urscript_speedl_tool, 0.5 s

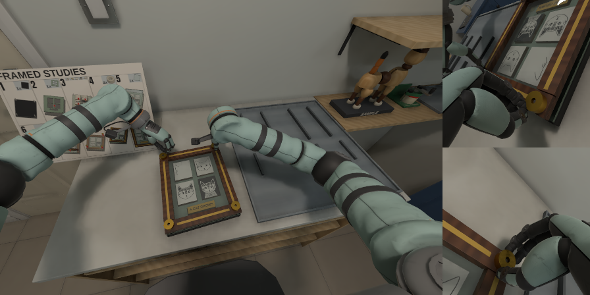R -8 458 400, -1 100 -2, -11 2 99, 15, tips 14 24 104, 20 54 105, 5 50 104. L -185 457 371, -1 100 1, -99 -1 15, 0, tips 14 -39 100, 19 -46 104, 5 -45 103. Base. Head -12 42. Camera 513, 2 76 65, 100 -3 0

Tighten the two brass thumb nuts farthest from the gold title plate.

speedl(in_tool([-0.001, 0.002, 0.001, 0.01, 0.02, 0.69]), a=5) # right
rq_move(254) # right
set_thumb([-0.001, 0.002, -0.002]) # right
set_index([0.000, 0.000, 0.000]) # right
set_middle([-0.001, 0.003, 0.001]) # right
speedl(in_tool([-0.003, 0.000, 0.001, 0.02, 0.00, 0.70]), a=5) # left
rq_move(253) # left
set_thumb([-0.003, 0.021, 0.010]) # left
set_index([0.002, -0.006, 0.006]) # left
set_middle([0.000, -0.006, 0.005]) # left
set_base([0.000, 0.000, 0.000])
set_head([0.00, 0.00])
